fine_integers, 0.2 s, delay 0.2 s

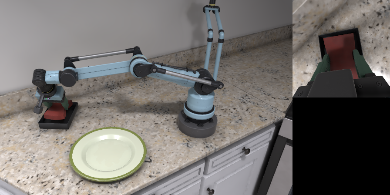R 577 82 62, 9 -48 -87, -98 -18 0, 59. Camera 16 906 682, 18 -83 -53, -97 -22 1
57683,8173,6183,21257,-17639,5568,5894

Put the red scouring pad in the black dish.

57695,8116,2801,21318,-17669,5397,8194
